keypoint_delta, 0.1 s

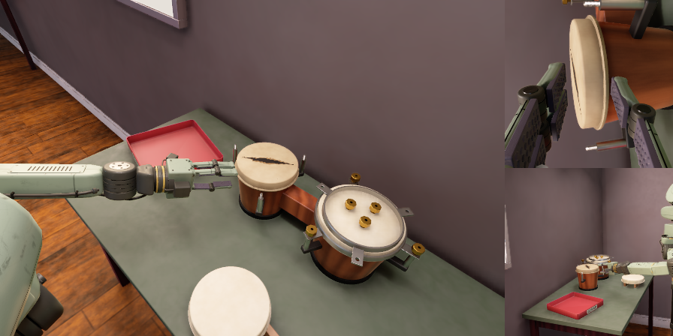R -31 529 537, 93 20 31, -19 98 -6, 41. Base. Camera 697, 4 68 74, 100 -7 0

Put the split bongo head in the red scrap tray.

R496503515494507518492506515 B500500500
